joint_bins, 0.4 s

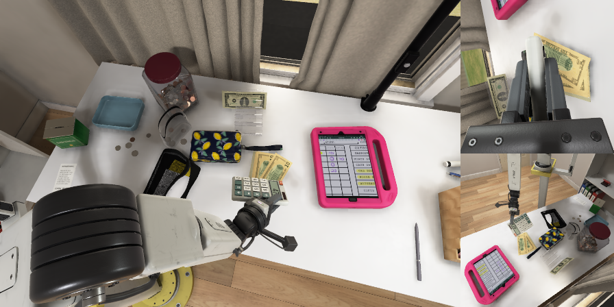R joints 15 53 116 -28 -44 -108, 612 -76 136, 80 11 -59, -47 -48 -74, 13. Camera 471 -151 783, 16 37 -92, 85 -53 -6

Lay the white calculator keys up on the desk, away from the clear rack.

159 177 126 133 50 115 0
